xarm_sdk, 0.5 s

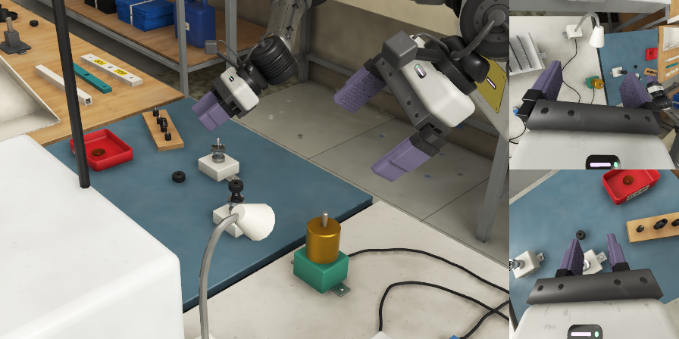R 569 -118 910, 79 22 -57, 27 -96 0, 40. L 377 408 1152, 68 -7 -73, 27 -90 34, 94. Base. Camera 540 1034 1490, -5 -85 -52, -100 5 1
right.set_servo_cartesian([569.5, -117.8, 909.5, -179.9, -54.9, 15.6])
right.set_gripper_position(358)
left.set_servo_cartesian([376.8, 408.1, 1152.1, 154.9, -36.4, 32.1])
left.set_gripper_position(850)
base.move(0.0, 0.0, 0.0)

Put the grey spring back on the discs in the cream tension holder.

right.set_servo_cartesian([646.2, -216.7, 899.0, -179.9, -54.8, 5.6])
right.set_gripper_position(286)
left.set_servo_cartesian([376.8, 408.0, 1152.1, 154.9, -36.4, 32.1])
base.move(-0.1, 0.1, 0.0)
